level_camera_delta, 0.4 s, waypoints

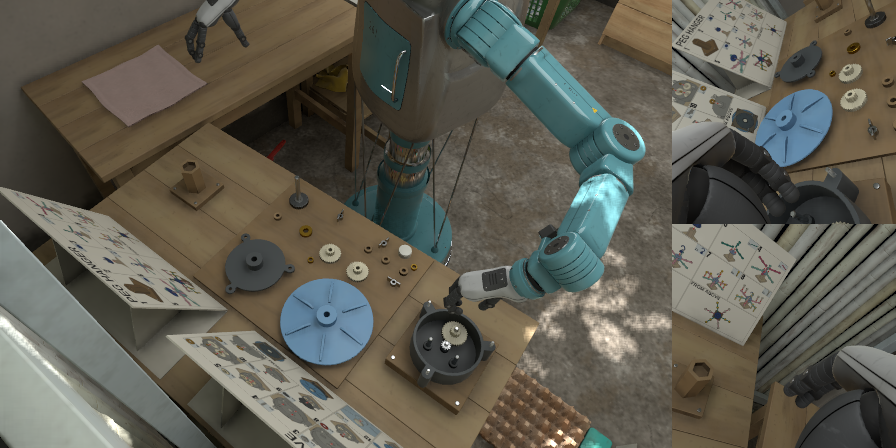R -260 662 973, 0 100 0, -88 0 -48, 96, tips 15 -12 123, 21 106 124, 4 106 125. L 257 800 394, 4 100 3, 100 -4 -6, 29, tips 15 -25 124, 21 -69 125, 4 -69 125. Camera 973, 1 81 58, 100 -1 0

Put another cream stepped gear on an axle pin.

R500500500500500500500 L500507502499449492501t500500500i500500500m500500500
